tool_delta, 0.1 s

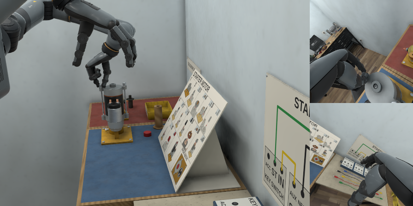R -119 176 870, 0 100 0, 100 0 -6, 96, tips 17 -13 122, 29 106 123, 6 107 125, -18 107 121. L -229 398 1511, 1 100 -1, 97 -1 -26, 2, tips 16 -33 123, 25 -58 125, 6 -45 64, -14 -42 57. Base. Camera 1461, -1 31 95, 100 5 0

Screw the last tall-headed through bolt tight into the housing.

R500500500 L499500500500500486502t500502500i500498500m500500500r500500500 B500500500
